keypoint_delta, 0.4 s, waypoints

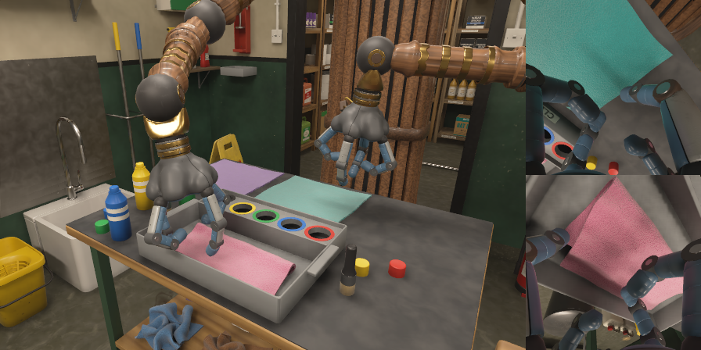R -123 381 593, 19 97 -13, 80 -24 -55, 101, tips 0 -90 179, 34 0 132, 0 30 179, -34 0 132. L 212 329 826, -10 99 7, 57 0 82, 37, tips 0 27 177, 35 0 132, 0 -30 178, -34 0 132. Base. Camera 428, 0 37 93, 100 0 0

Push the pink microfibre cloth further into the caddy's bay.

R497502494501499499501498499t500500500i499500501m500500500r500500501 L500500501496501494501500502t500500500i500500500m500500500r500500501 B500500500
